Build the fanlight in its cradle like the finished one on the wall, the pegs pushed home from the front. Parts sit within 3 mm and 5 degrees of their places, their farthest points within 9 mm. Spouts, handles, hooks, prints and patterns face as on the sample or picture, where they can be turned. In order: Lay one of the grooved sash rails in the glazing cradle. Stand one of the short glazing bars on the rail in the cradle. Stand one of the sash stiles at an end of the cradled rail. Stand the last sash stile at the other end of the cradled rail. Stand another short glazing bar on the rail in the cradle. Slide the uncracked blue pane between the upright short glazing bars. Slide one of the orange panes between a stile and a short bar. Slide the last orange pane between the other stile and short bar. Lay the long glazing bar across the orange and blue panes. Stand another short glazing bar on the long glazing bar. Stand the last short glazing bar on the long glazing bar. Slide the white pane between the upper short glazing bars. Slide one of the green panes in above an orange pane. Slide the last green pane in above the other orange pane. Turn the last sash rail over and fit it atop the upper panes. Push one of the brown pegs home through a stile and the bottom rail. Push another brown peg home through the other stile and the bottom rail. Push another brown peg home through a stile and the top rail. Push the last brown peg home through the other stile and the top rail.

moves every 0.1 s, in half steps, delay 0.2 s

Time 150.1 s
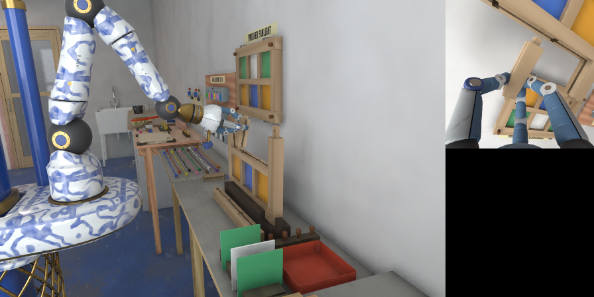C513 R514544493588529537464491593010t500476645i505505646m495506646e414458457

R520528463497508486500
R508524484
R504512495501502498500
hold
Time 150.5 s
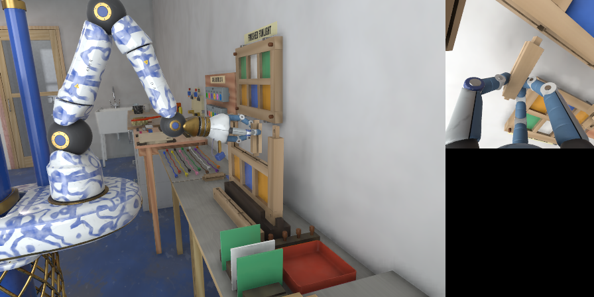C513 R522548482594517530470500595010t500476645i505505646m495506646e429463455

hold
hold
hold
R500500500503498499500
R499502497505496498500
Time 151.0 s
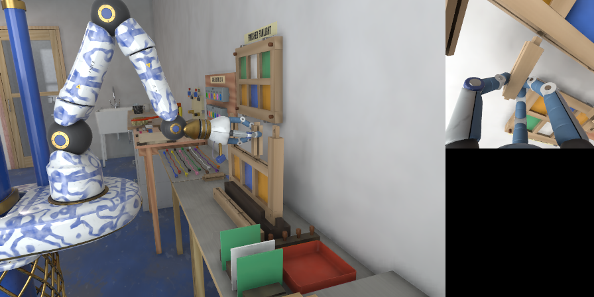C513 R522549482594517529471499596010t500476645i505505646m495506646e430464456

R500504496505496498500
R501504498505494498500
R500504500505494498500
R501504498504496500500
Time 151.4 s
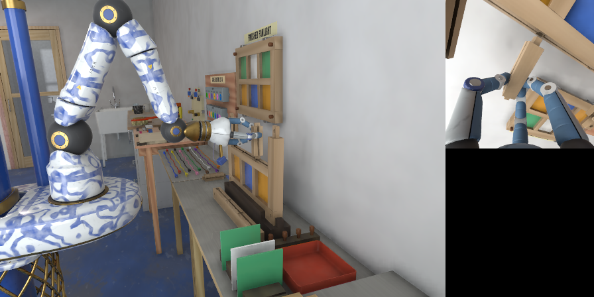C513 R522549481594515532468497595010t500476645i505505646m495506646e432465455

hold
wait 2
R500502500
R500508500
R500510500
